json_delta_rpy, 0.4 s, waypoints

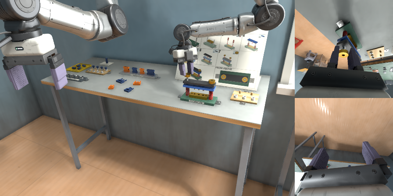R 547 -257 1118, 0 0 -100, 0 -100 0, 94. L 22 75 930, 21 10 -97, -46 89 -1, 27. Base. Camera 968 80 1304, -87 -18 -47, -16 98 -8

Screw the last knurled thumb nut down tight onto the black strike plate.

{"left": {"position": {"x": 0.1, "y": -0.3, "z": -6.1}, "rotation": {"roll": 0.5, "pitch": 0.2, "yaw": 0.0}, "grip": 0.00}, "base": {"forward": 0.1, "left": 0.0, "turn_left": 0.0}}
